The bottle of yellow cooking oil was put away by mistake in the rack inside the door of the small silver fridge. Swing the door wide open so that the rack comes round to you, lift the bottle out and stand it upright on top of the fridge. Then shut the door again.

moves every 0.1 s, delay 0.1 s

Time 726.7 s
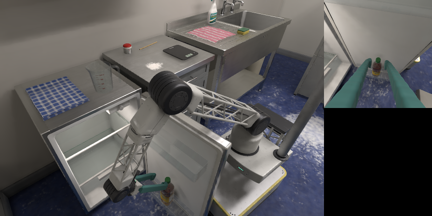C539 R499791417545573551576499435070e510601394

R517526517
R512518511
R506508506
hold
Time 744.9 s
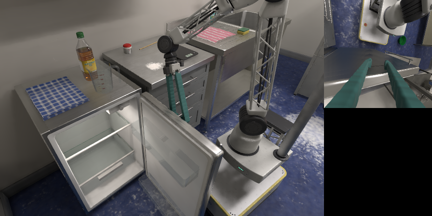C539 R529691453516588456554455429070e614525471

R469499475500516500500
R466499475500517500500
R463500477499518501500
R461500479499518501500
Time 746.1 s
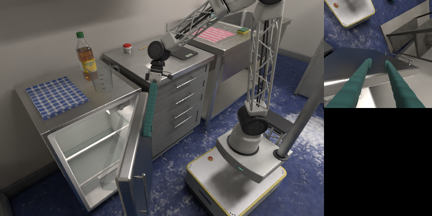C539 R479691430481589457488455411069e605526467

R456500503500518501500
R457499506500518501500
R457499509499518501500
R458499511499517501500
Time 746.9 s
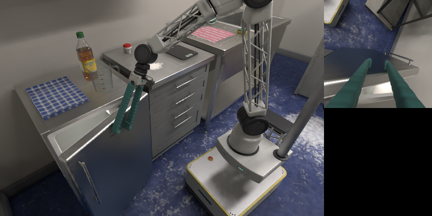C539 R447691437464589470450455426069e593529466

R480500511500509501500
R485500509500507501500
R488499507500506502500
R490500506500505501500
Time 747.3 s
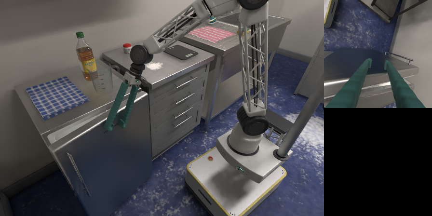C539 R438691442460589476440455434069e589530465

R491500507500504501500
R490500507501504500500
R492500506501504500500
R493500505500504500500
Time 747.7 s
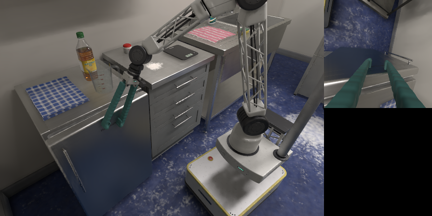C539 R434691445458588479436455438069e588530465

R494500505500503501500
R496500503500502500500
hold
hold
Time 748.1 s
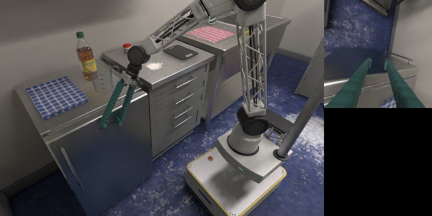C539 R432691446457588481433455441069e587531465

R499500500
R503497496
R507492491
R514486484
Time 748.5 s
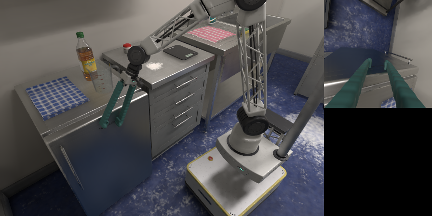C539 R432690445457588481433455441069e587531465

R520481478
R525476473
R526475471
R524477473
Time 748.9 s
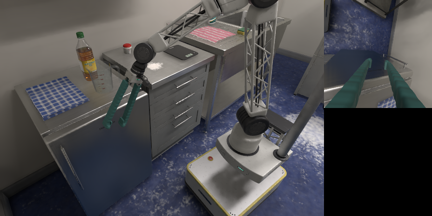C539 R441682436457588481433455441069e597528462

R521480476
R516485482
R511490488
R505495494
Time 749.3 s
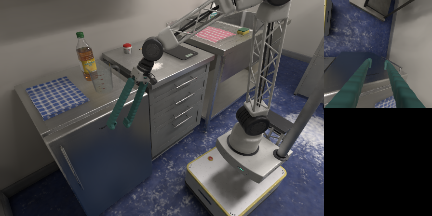C539 R449674427457588482433455441069e609525461

hold
hold
hold
hold
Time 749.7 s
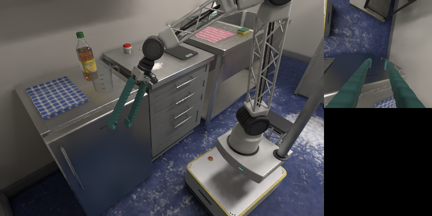C539 R449673426457588481433455441069e610525461

hold
hold
hold
hold
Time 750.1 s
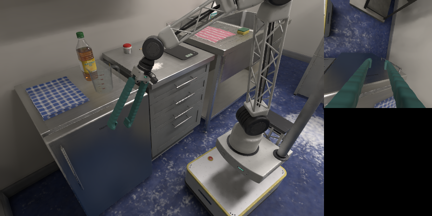C539 R449673426457588481433455441069e610525461

hold
hold
hold
hold
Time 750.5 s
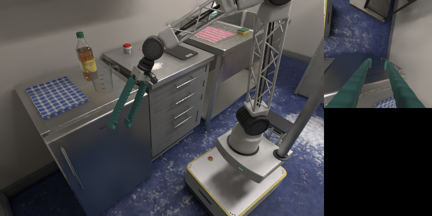C539 R449673426457588481433455441069e610525461

done
